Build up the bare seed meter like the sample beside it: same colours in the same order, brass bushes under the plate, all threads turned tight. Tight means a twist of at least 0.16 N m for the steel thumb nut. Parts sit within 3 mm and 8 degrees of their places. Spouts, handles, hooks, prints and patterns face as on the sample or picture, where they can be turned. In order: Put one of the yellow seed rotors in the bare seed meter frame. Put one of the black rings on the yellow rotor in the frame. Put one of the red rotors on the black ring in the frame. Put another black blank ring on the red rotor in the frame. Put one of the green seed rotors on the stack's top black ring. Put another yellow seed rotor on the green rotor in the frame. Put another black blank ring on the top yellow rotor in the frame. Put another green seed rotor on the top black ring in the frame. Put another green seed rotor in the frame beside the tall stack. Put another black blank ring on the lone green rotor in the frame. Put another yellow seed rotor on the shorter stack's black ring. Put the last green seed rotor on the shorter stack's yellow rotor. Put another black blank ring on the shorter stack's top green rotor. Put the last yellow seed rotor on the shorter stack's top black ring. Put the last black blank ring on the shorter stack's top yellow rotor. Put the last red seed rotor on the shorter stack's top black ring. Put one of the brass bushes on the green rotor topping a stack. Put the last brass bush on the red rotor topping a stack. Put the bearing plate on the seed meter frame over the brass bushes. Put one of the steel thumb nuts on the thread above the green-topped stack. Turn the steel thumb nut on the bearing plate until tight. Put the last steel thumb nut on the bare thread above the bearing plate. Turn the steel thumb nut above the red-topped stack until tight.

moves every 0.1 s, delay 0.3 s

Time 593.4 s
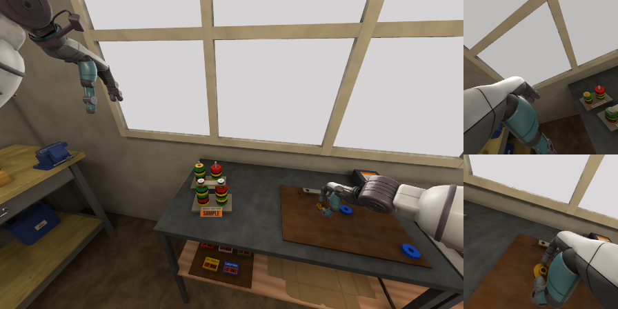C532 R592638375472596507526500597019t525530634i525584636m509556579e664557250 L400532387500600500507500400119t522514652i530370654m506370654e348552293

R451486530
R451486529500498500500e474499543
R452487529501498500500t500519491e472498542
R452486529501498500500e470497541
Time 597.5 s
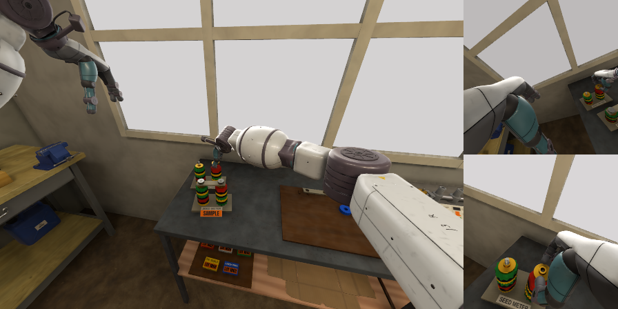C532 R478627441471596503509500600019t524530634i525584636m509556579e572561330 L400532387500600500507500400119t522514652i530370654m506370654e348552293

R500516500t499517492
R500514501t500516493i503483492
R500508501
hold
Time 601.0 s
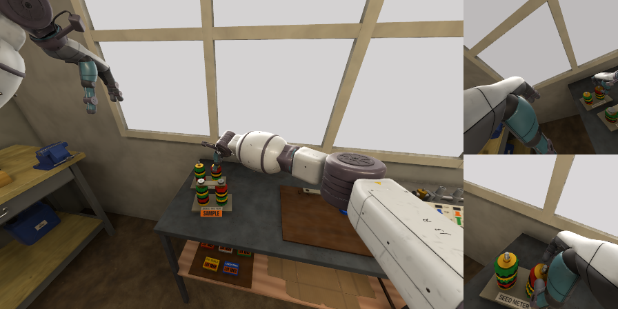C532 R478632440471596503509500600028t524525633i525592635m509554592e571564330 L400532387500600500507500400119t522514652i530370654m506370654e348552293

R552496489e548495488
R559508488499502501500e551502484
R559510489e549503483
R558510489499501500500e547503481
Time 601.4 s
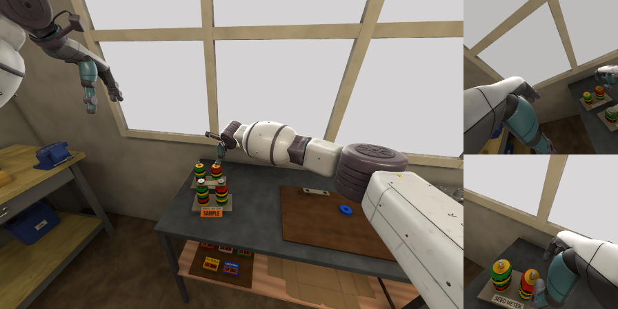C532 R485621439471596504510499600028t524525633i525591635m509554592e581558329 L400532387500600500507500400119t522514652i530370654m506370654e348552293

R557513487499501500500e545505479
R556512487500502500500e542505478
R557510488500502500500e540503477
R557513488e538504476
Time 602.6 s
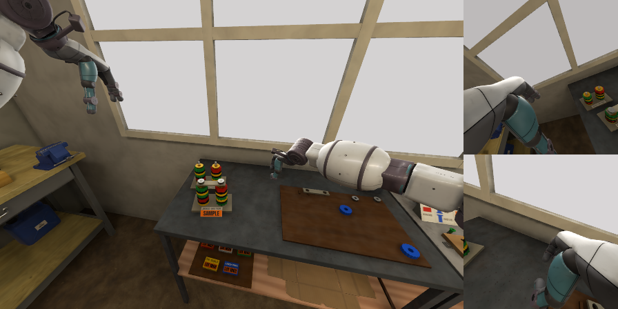C532 R555634424472596505517500599026t524526633i525591635m509554592e631562301 L400533387500600500507500400119t522514652i530370654m506370654e348552293

R557511489500502500500e522500474
R557514487e520501475
R556514487500501500500e518502476
R553510489500502500500e516500478
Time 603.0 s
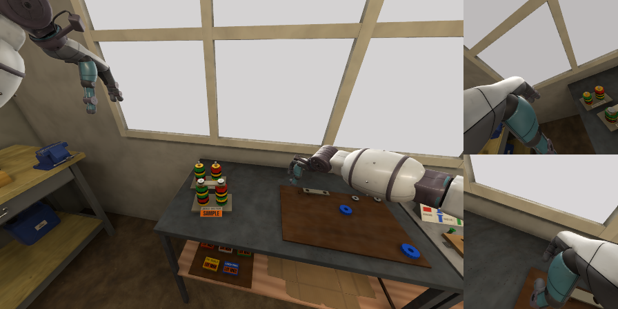C532 R578639419471596506519500598026t524526633i525591635m509554592e641562290 L400532387500600500507500400119t522514652i530370654m506370654e348552293

R546509490
R532508493
R520503497
R509502498
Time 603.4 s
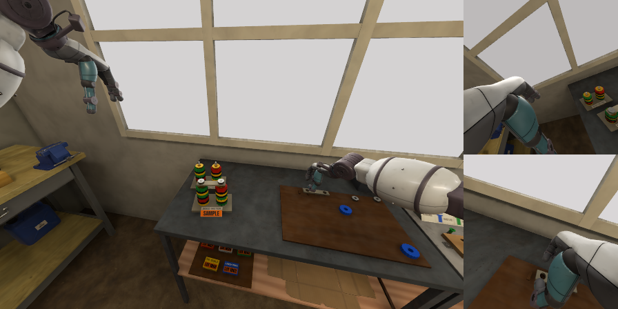C532 R600644415472596506521500598026t524526633i525591635m509554592e649563280 L400532387500600500507500400119t522514652i530370654m506370654e348552293

R504502499
hold
hold
hold
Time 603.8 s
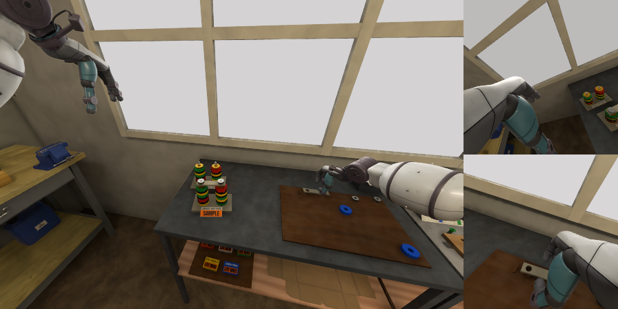C532 R610646412471596506522500598026t524526633i525591635m509554592e651563276 L400532387500600500507500400119t522514652i530370654m506370654e348552293

R503507504500498502500t500502500i500498500
R505515509501496504500t500505500i500495500
R508523514501494505500t500502500i500498500
R508525516501493506500t500506499i501494498m500500498
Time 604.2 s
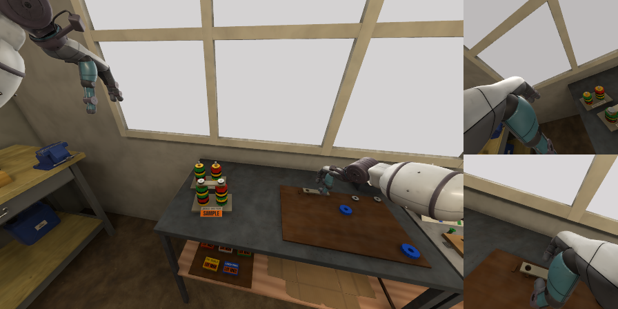C532 R610646412472596506522500598026t524526633i525591635m509554592e651563276 L400532387500600500507500400119t522514652i530370654m506370654e348552293

R507523514501495505500t500501500i500498500m500500501
R504519509501497503500t500501500i500497500m500500501
R502514505t500506498i501493498m500500498
R500512501t500500501i500501500m500500501e495505504
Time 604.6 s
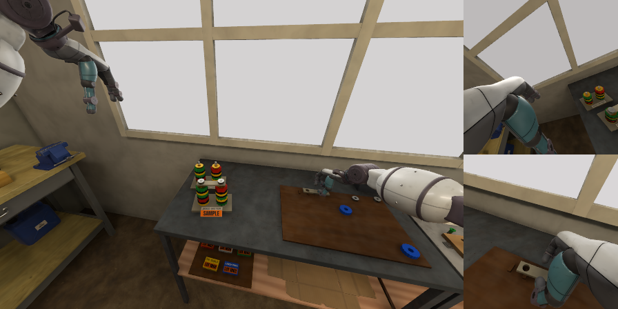C532 R613655418464593504513501599019t524530633i525585634m509555592e647570280 L400532387500600500507500400119t522514652i530370654m506370654e348552293

R501509500t500499501m500500501e498501502
Rm500500502
hold
Rt499499502i500499501
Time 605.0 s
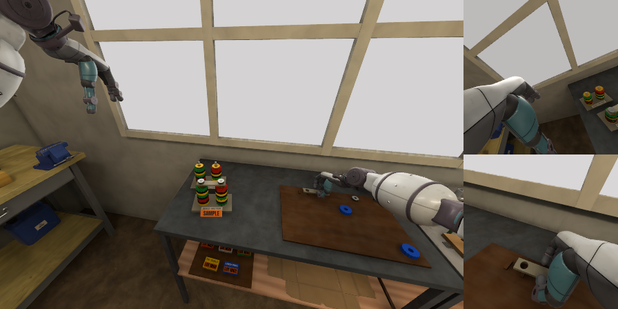C532 R614660420462593504511500599014t525534632i526582634m509554592e644576283 L400532387500600500507500400119t522514652i530370654m506370654e348552294

Rt499502502i500496501
R499504499i500495500
Rt499503501i501495500
Ri501495500
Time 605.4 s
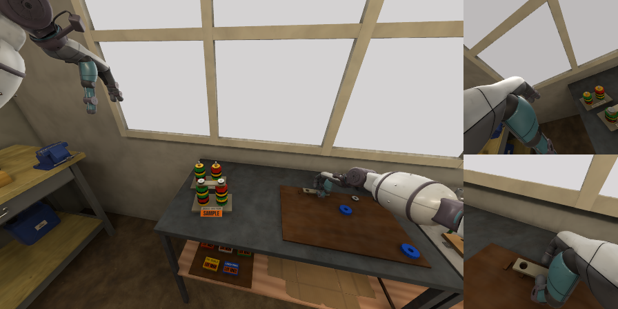C532 R614660420462593504512500599016t525533632i525585635m509554593e644575284 L400532387500600500507500400119t522514652i530370654m506370654e348552293

Ri501495500
Rt499501501i500495500
Rt499502502i500499500
hold
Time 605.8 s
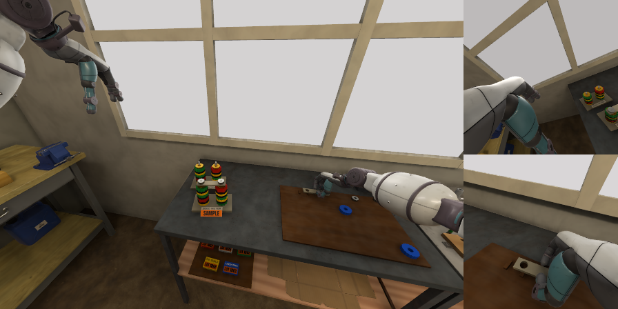C532 R614660420463593504512500599010t525537632i526579636m509554593e644575284 L400532387500600500507500400119t522514652i530370654m506370654e348552294

Rt499503501
Ri500500499
Rt499502501
Rt499502501
hold
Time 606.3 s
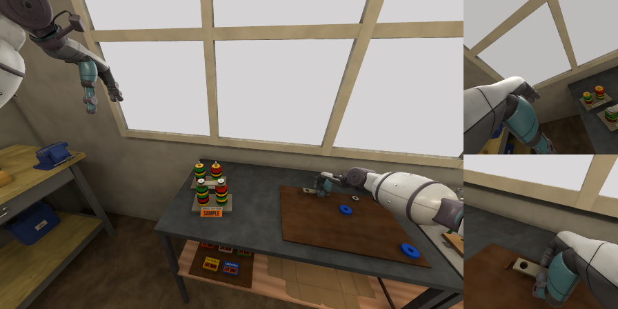C532 R614660420463593504512500599006t525540632i526578636m509554593e644575284 L400532387500600500507500400119t522514652i530370654m506370654e348552294

Rt499502501
hold
Rt499502501
hold
Rt499502501
hold
hold
Rt499502501
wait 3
Rt499501501
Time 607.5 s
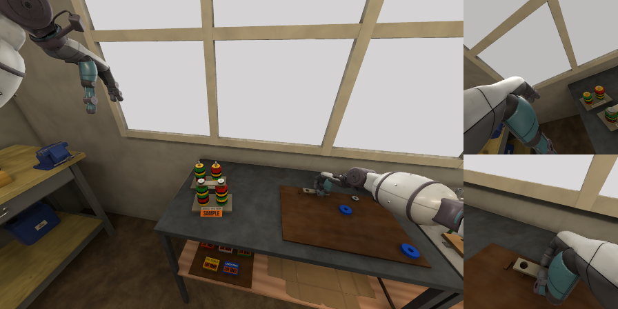C532 R614660420463593504512500599001t525544632i526578635m509554593e644575284 L400532387500600500507500400119t522514652i530370654m506370654e348552294

hold
hold
Rt499501501
hold
Rt499502501
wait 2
Rt499501501
Rt499501501
hold
Rt499501501
Rt499501501
hold
Rt499501501
Rt499501501
hold
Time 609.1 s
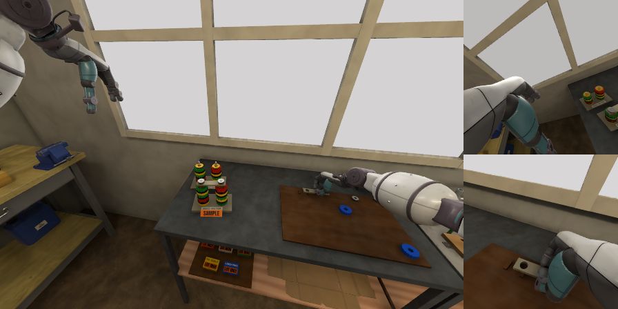C532 R614660420463593505512500599000t525550632i526578635m509554593e644575284 L400532387500600500507500400119t522514652i530370654m506370654e348552294

Rt499499500i500497499m500500499
Rt500505497i501491496m500500497
Rt501510494i503486493m500499496
Rt502512493i503485492m500499496
Rt501509496i502488495m500500496
Rm500500496
Rt501509496m500500496
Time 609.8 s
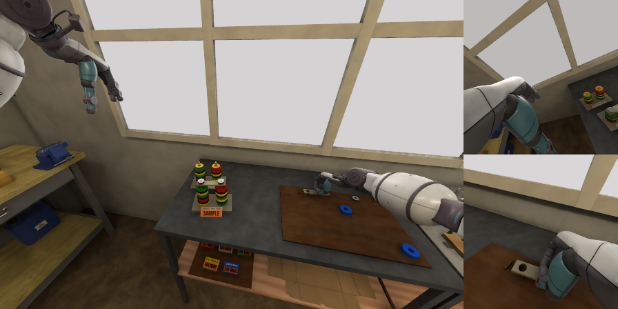C532 R614661420463593504512500599000t525555629i527573633m509554591e644575283 L400532387500600500507500400119t522514652i530370654m506370654e348552293

Rt499495504i500502503m500500506
Rt499496504i500499503
Ri500498502
Ri500496501
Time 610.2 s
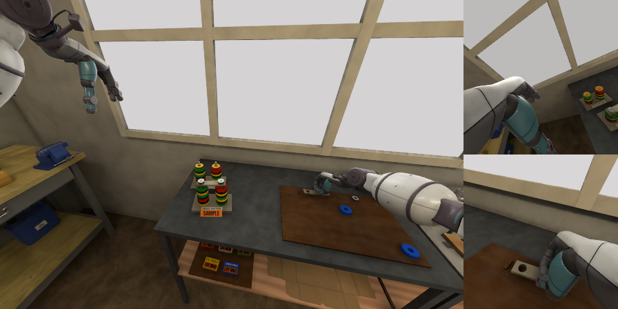C532 R614661420463593505512500599000t525556630i527570633m509554586e644575283 L400532387500600500507500400119t522514652i530370654m506370654e348552294

Ri500495500
R500501500500500500500t499499501i500499500
R500501500t500506497i501493496m500500498
Rt502512493i503488492m500499496
Rt502515492i503485491
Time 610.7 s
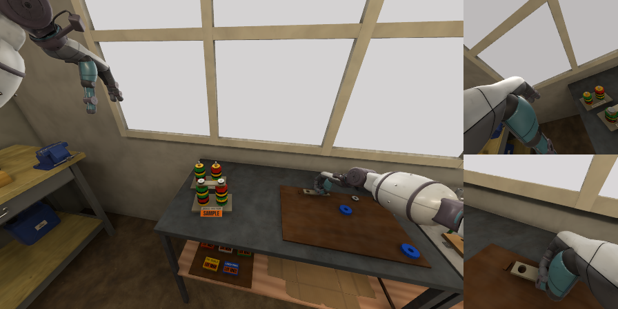C532 R614660420463593505512500599000t525552633i527569636m509554593e644575283 L400532387500600500507500400119t522514652i530370654m506370654e348552293

Rm500500496
R500500500t502515491i501485490m500500496
R500499500t502511493i501488493m500500496
R500498500t501508494i501491494
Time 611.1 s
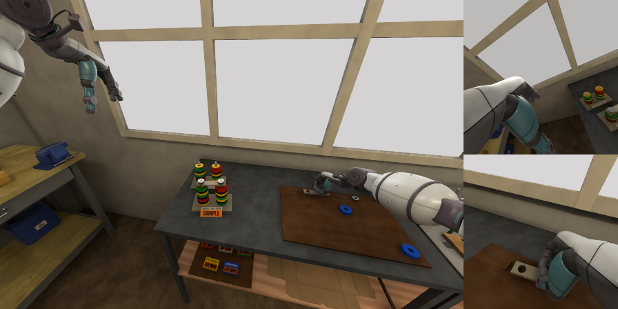C532 R614660420463593505512500599000t525554632i530567635m509553589e644575283 L400532387500600500507500400119t522514652i530370654m506370654e348552293

Rt500497498i499500497m500500501
Rt499481502i496514500m500501506
Rt499475501i496523502m500501508
Rt499477502i496521502
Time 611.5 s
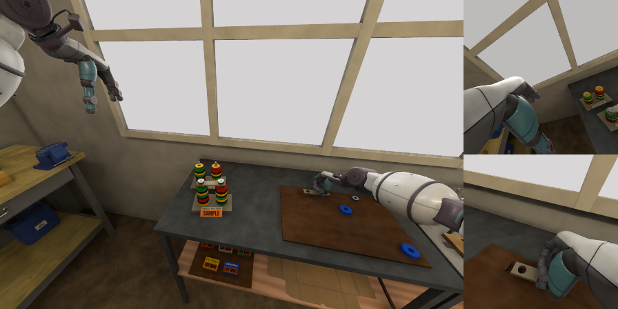C532 R614659420463593505512499599000t525554631i531567634m509553585e644575283 L400532387500600500507500400119t522514652i530370654m506370654e348552293

Rt500486501
Ri499503500
Rt500498500
R500501499500499500500i500499500
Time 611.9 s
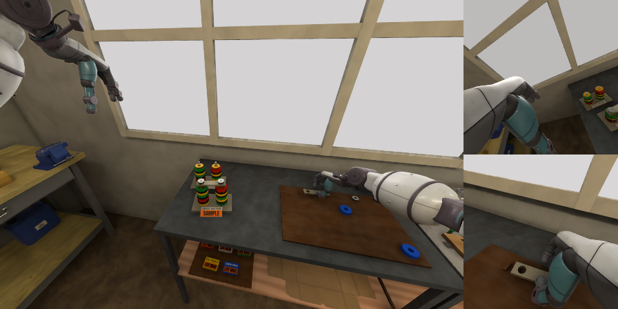C532 R614659420463593505512500599022t524529632i526589635m509554593e644574283 L400532387500600500507500400119t522514652i530370654m506370654e348552293

R499500495500497500500t500501500
R499501493500495500500
R499502495
R500505498i500499500
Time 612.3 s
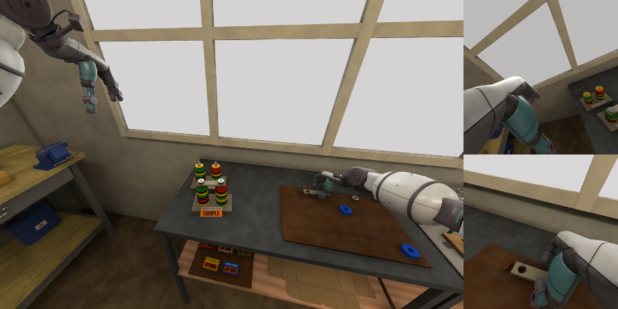C532 R614660419463593505511500599025t524526633i525590635m509554593e644575283 L400532387500600500507500400119t522514652i530370654m506370654e348552293

R499506499499500500500
R500505500t500501500
hold
R500501500
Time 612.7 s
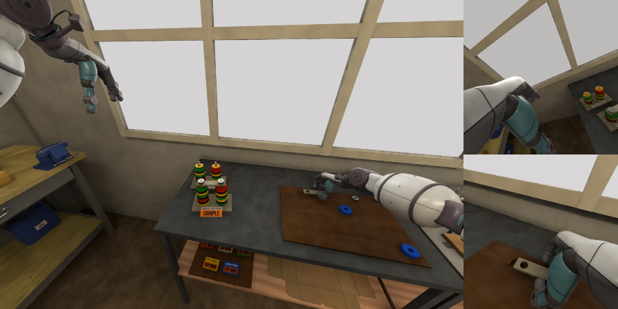C532 R613661418462593503507499600024t524527633i525589635m509554593e644576282 L400532387500600500507500400119t522514652i530370654m506370654e348552293

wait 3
Rt500501500i500498500
R500500501t500505500i500495500
hold
Ri500495500
Rt500502500i500495500
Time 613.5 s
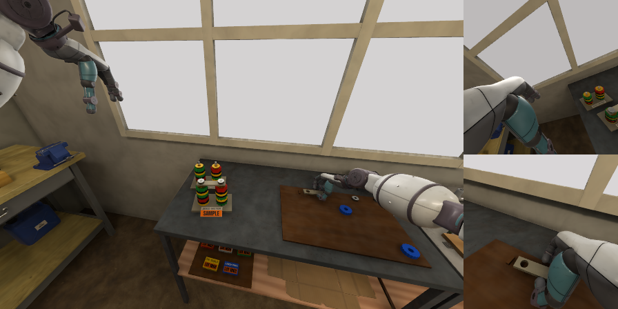C532 R613661418463593503507500600022t524528633i525588635m509554593e644576282 L400532387500600500507500400119t522514652i530370654m506370654e348552293

Ri500495500
Ri500495500
Rt500497500i500495500
Ri500495500
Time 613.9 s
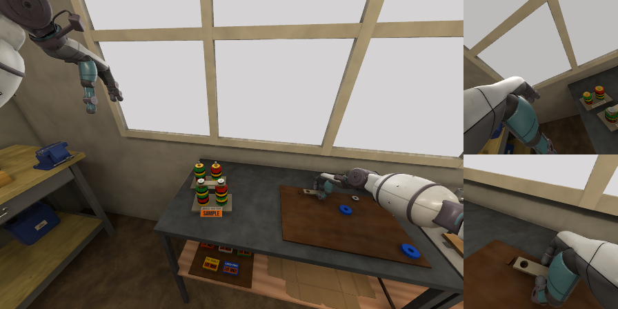C532 R613661418463593502507500600015t524533633i526581635m509554593e644576282 L400532387500600500507500400119t522514652i530370654m506370654e348552293

Rt501503499i501497499
Rt501511497i501493496m500500496
Rt501512497
Rt500508497m500499496
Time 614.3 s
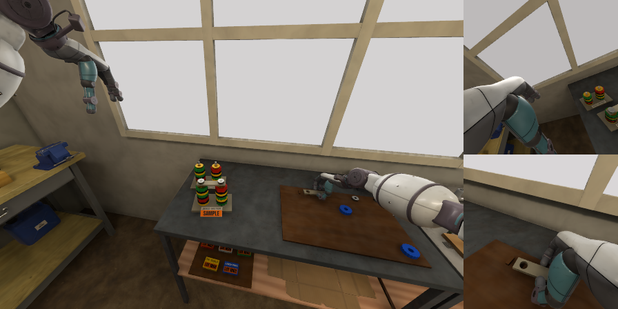C532 R613661418463593503507500600014t524530633i526576636m509554593e644576282 L400532387500600500507500400119t522514652i530370654m506370654e348552293

Rt500510496i502490495m500500496
R500501500m500500496
Rm500500496
Rm500500496
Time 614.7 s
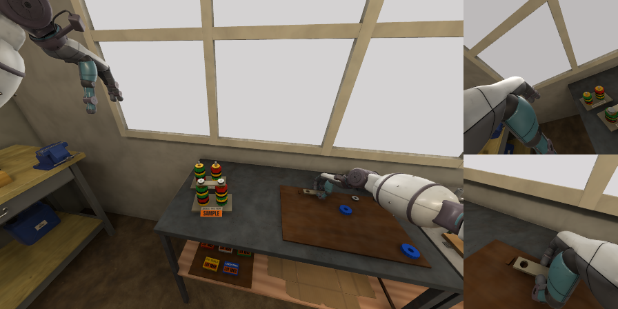C532 R613661418463593503507500600011t524534633i526578636m509554589e644576283 L400532387500600500507500400119t522514652i530370654m506370654e348552293

Ri502488495m500500496
R500497500t501512496i503487494m500500496
R500490500t501512495i503486493m500501497
R496479501t501514495i502485493
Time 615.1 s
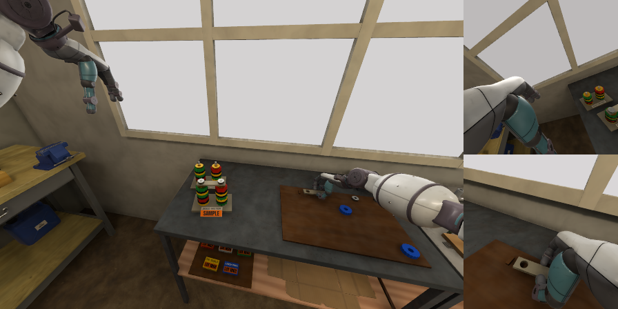C532 R613661418463593503507500600011t524535633i526578636m509554583e644576283 L400532387500600500507500400119t522514652i530370654m506370654e348552293

R490465502t501515494e507480499
R478460503t502515493i502484492e505476502
R464460505t502516493e500476507
R451467507500499499500e495481512
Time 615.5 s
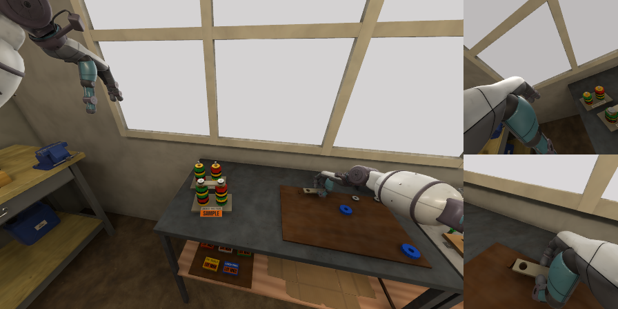C532 R612656418462593502507500600011t524534634i527577636m509555580e645575281 L400532387500600500507500400119t522514652i530370654m506370654e348552293

R445474509t502517492i503483491e491484516
R442482509e487488520
R442481511500500499500
R441481510
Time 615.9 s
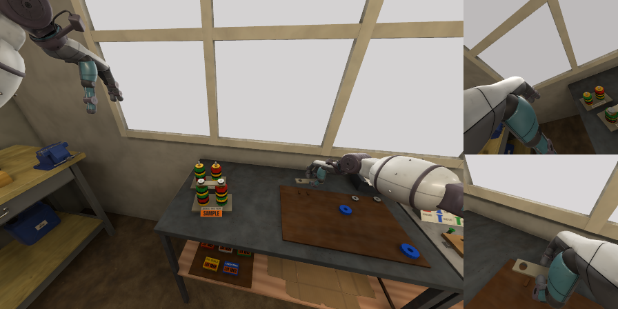C532 R597642421463593503507499600011t524534634i527577636m509555580e645566284 L400532387500600500507500400119t522514652i530370654m506370654e348552293

R441483508500499498500t502518492m500501499
R441484508e478491525
R440484509e475490526
R441487509500500499500e473492526
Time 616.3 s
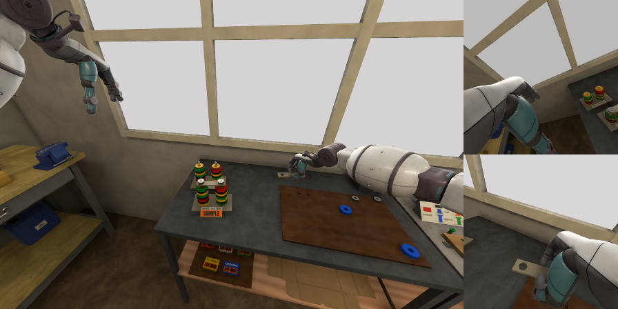C532 R574635424464593502506500600011t524534634i527577636m509555580e639561292 L400532387500600500507500400119t522514652i530370654m506370654e348552293

R441486510e470494526
R441487509500500499500e468495526
R441486509500500499500e466494526
R441486509e464494526
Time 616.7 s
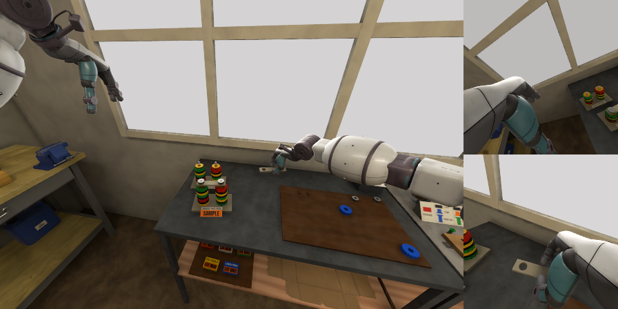C532 R550629428466594502506500600012t524534635i527577636m509556579e630558302 L400532387500600500507500400119t522514652i530370654m506370654e348552293

R440487509500499499500e462494525
R440487509e459494524
R440488509500500498500e457495523
R440488509e454495522
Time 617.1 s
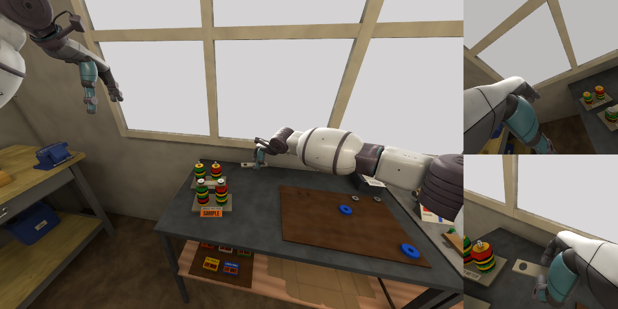C532 R526624432467594502506500600012t524534635i527577636m509556579e616556313 L400532387500600500507500400119t522514652i530370654m506370654e348552293

R440492509e452497521
R440492510501499499500e450496518
R440495509e447498517
R441497508501500499500t503518491e446499514
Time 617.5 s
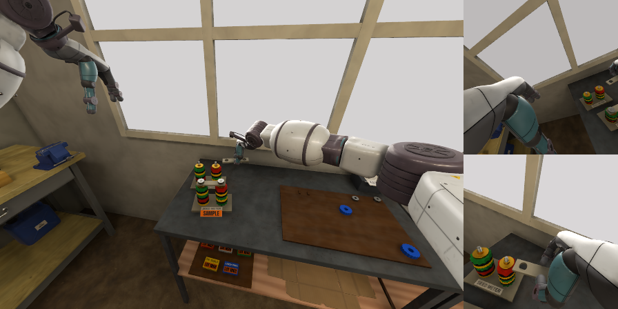C532 R502620435469595501505501600012t524534635i527577636m509556579e599554323 L400532387500600500507500400119t522514652i530370654m506370654e348552293

R445497508500500499500e447500512
R455498506e456500508
R470499504501500499500
R485498503
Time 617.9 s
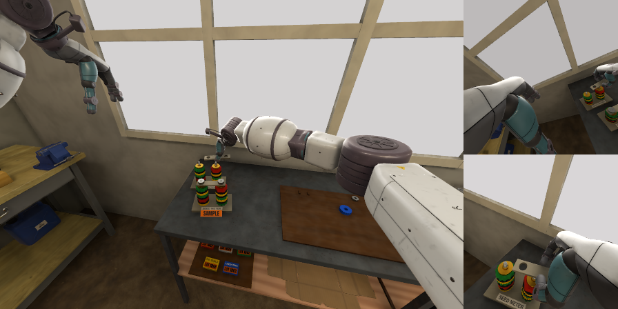C532 R478618439470595501504500600012t524534635i527577636m509556579e578553330 L400532387500600500507500400119t522514652i530370654m506370654e348552293

R494498501
hold
hold
hold
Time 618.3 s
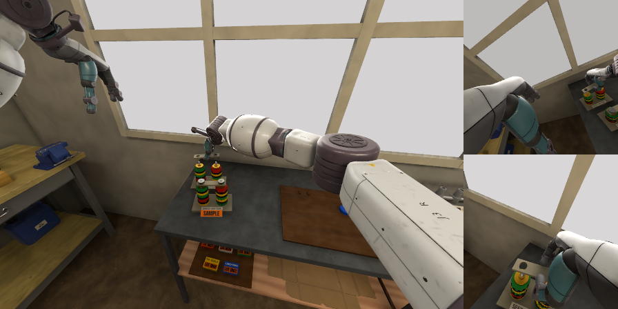C532 R467617441471596501504500600012t524534634i527577636m509556579e564553332 L400532387500600500507500400119t522514652i530370654m506370654e348552293

R499499500
hold
R500499500
hold
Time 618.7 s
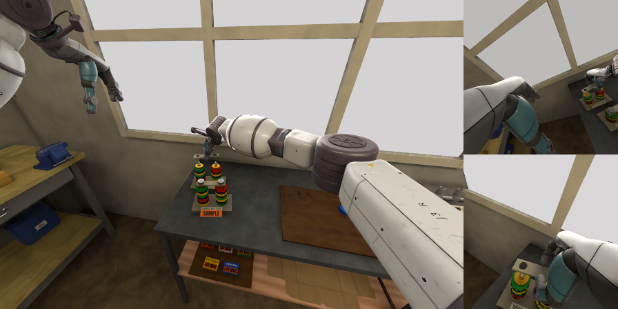C532 R467617441471596502504500600012t524534634i527577636m509556579e563553332 L400532387500600500507500400119t522514652i530370654m506370654e348552293

hold
hold
R501506500496501502500
R502513501493502504500
R502518501492503505500
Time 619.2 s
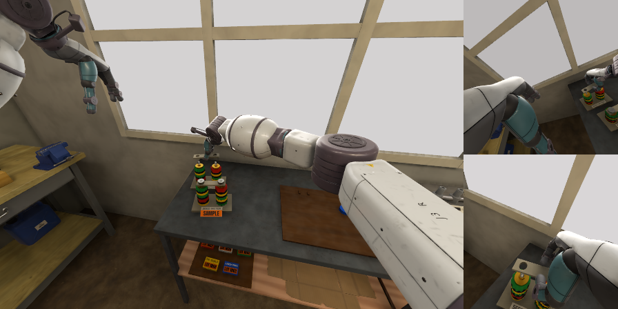C532 R467617441471596502504500600012t524534634i527577636m509556579e563553332 L400532387500600500507500400119t522514652i530370654m506370654e348552293

R502517501494503504500
R501515501
R501514500
R500511500
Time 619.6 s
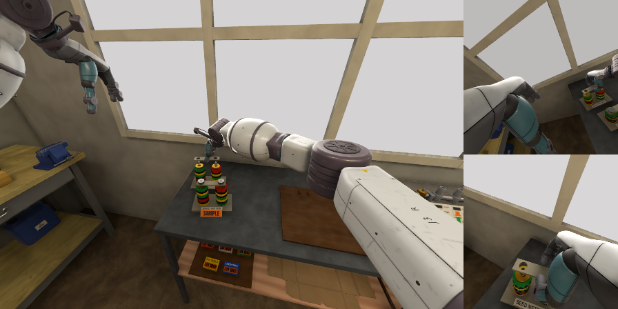C532 R467622441466594494507509599012t524534634i527577636m509556579e561557332 L400532387500600500507500400119t522514652i530370654m506370654e348552293

R500508500
R500505500
R501503500
hold
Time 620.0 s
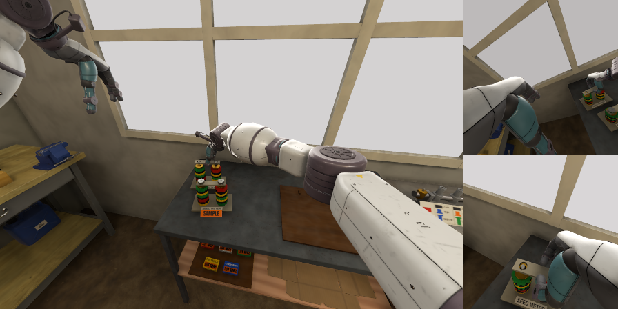C532 R467628441465593493508510599012t524534634i527577636m509556579e560561331 L400532387500600500507500400119t522514652i530370654m506370654e348552293

hold
hold
R499500499
R499501499499500501500
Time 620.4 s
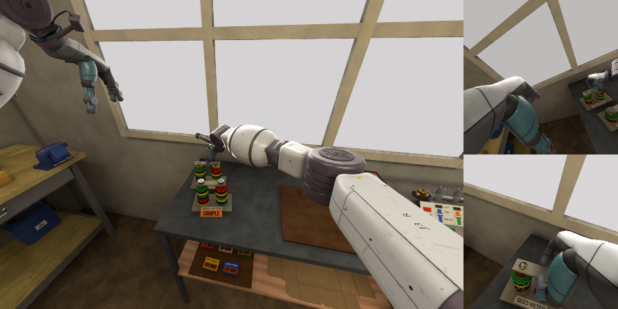C532 R467629441465593493508510599012t524534634i527577636m509556579e560562331 L400532387500600500507500400119t522514652i530370654m506370654e348552293

R499502499
R501502500
R500503500e500498500
R501503500
R500502500
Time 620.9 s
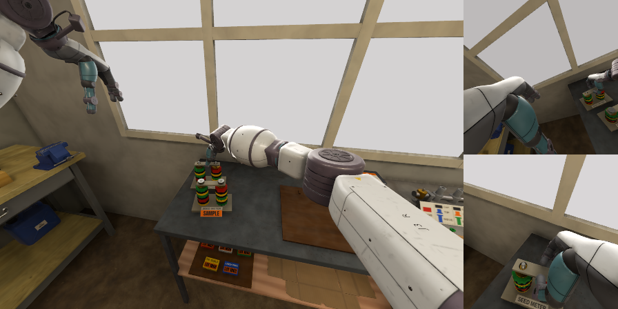C532 R467630441464593492508511599012t524534634i527577636m509556579e560562331 L400532387500600500507500400119t522514652i530370654m506370654e348552293

R500502500
hold
hold
hold
